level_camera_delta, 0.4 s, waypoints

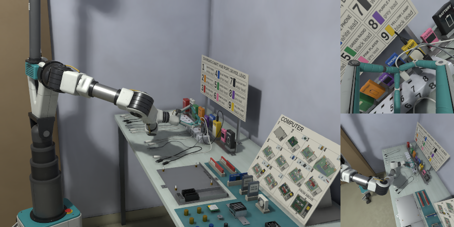R 191 705 2047, 96 15 23, -8 96 -29, 2, tips 0 -1 167, 10 6 168, -8 4 167. Base. Camera 796, 0 31 95, 100 -1 0

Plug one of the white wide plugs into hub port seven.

R506509506500500500498t500502499i496497498m501499500 B500500500
